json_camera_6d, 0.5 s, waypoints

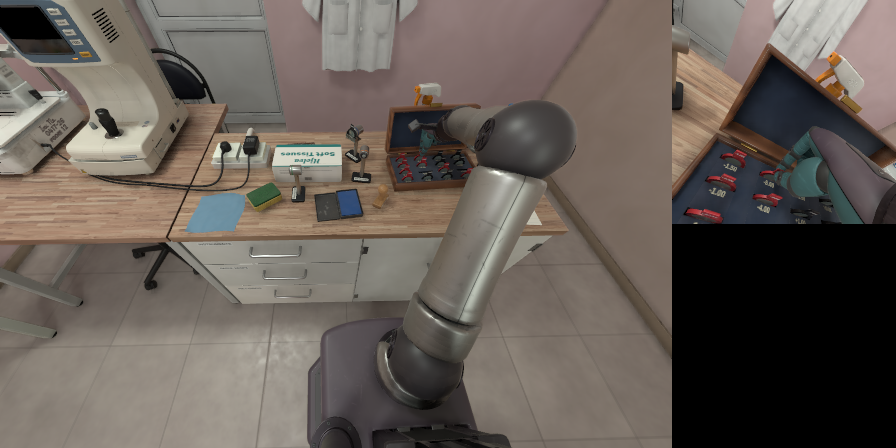R 300 -252 845, -1 50 87, 5 -87 50, 0, tips 15 41 125, 16 54 126, 6 45 67, -10 41 59, -22 41 53. Base. Head -3 54. Camera 606, 0 -58 -81
{"arm": {"position": [0.300, -0.252, 0.845], "rotation": [-0.999, -0.049, 0.021, 0.053, -0.866, 0.497], "gripper": 0.000, "thumb": [0.015, 0.041, 0.125], "index": [0.016, 0.054, 0.126], "middle": [0.006, 0.045, 0.067], "ring": [-0.010, 0.041, 0.059], "little": [-0.022, 0.041, 0.053]}, "base": [0.000, 0.000, 0.000], "head": [-0.052, 0.950]}

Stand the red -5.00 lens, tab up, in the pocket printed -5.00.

{"arm": {"position": [0.300, -0.250, 0.848], "rotation": [-0.999, -0.049, 0.021, 0.052, -0.866, 0.497], "gripper": 0.000, "thumb": [0.016, 0.045, 0.123], "index": [0.017, 0.050, 0.125], "middle": [0.006, 0.045, 0.066], "ring": [-0.010, 0.041, 0.059], "little": [-0.021, 0.041, 0.054]}, "base": [0.000, 0.000, 0.000], "head": [-0.052, 0.949]}
